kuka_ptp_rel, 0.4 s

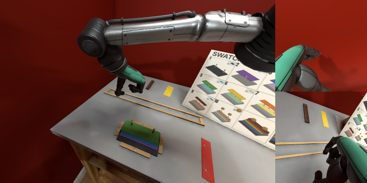R joints 151 23 -115 101 100 -107 142, 540 -122 84, 3 -1 -100, 24 -97 1, 27, tips 16 17 107, 16 76 107, 6 43 74, -10 40 66, -22 39 60. L joints 123 127 -8 129 125 -94 110, 238 329 386, 80 -49 -36, -48 -87 10, 96, tips 15 12 123, 21 -106 124, 4 -106 125, -13 -107 122, -28 -104 102. Torso joints 77. Base. Head -20 14. Camera 257 -31 307, 75 -33 -57, -32 -94 13

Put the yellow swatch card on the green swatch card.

R: PTP_REL {A1 0.93, A2 2.02, A3 -0.26, A4 -1.10, A5 -0.24, A6 -1.43, A7 -1.76}
R: GRIP(27.4)
L: PTP_REL {A1 0.11, A2 0.00, A3 -0.15, A4 0.00, A5 -0.04, A6 0.00, A7 -0.06}
SET_base({forward 0.1, left -0.3, turn_left -0.05})
